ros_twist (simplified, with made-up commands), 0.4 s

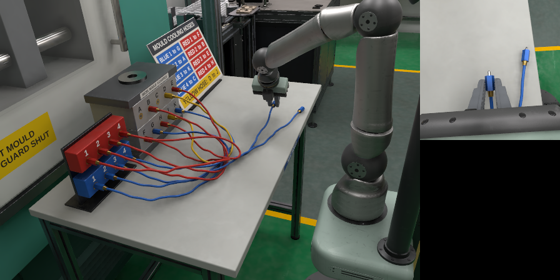R 356 -245 58, 1 -50 -87, -100 -1 0, 16. Base. Camera 47 943 664, 37 -77 -52, -92 -39 -8

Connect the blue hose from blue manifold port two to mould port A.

twist: {linear: {x: 0.072, y: 0.105, z: 0.166}, angular: {x: 0.00, y: -0.01, z: 0.72}}
gripper: {position: 0.000}
cmd_vel: {linear: {x: 0.000, y: 0.000}, angular: {z: 0.000}}
